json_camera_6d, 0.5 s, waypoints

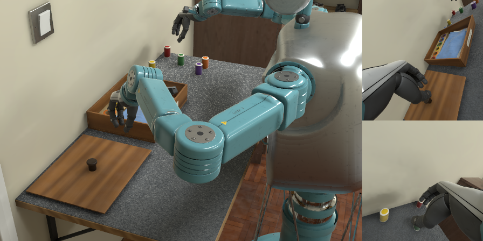R -14 -334 1865, -40 78 48, -29 -61 74, 44, tips 15 18 124, 21 76 126, 4 76 125. L -157 12 1289, -11 82 56, 60 50 -62, 18, tips 15 -31 124, 21 -64 125, 4 -64 125. Base. Camera 845, 1 -85 -53
{"right": {"position": [-0.014, -0.334, 1.865], "rotation": [-0.866, -0.156, -0.476, -0.295, -0.610, 0.735], "gripper": 0.044, "thumb": [0.015, 0.018, 0.124], "index": [0.021, 0.076, 0.126], "middle": [0.004, 0.076, 0.125]}, "left": {"position": [-0.157, 0.012, 1.289], "rotation": [0.789, -0.268, 0.552, 0.604, 0.499, -0.621], "gripper": 0.018, "thumb": [0.015, -0.031, 0.124], "index": [0.021, -0.064, 0.125], "middle": [0.004, -0.064, 0.125]}, "base": [0.000, 0.000, 0.000]}

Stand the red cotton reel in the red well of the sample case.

{"right": {"position": [-0.048, -0.343, 1.980], "rotation": [-0.863, -0.420, -0.281, -0.022, -0.524, 0.852], "gripper": 0.044, "thumb": [0.015, 0.017, 0.124], "index": [0.021, 0.076, 0.126], "middle": [0.004, 0.076, 0.125]}, "left": {"position": [-0.157, 0.012, 1.289], "rotation": [0.789, -0.268, 0.552, 0.604, 0.499, -0.622], "gripper": 0.019, "thumb": [0.015, -0.030, 0.124], "index": [0.021, -0.064, 0.126], "middle": [0.004, -0.064, 0.125]}, "base": [0.000, 0.000, 0.000]}
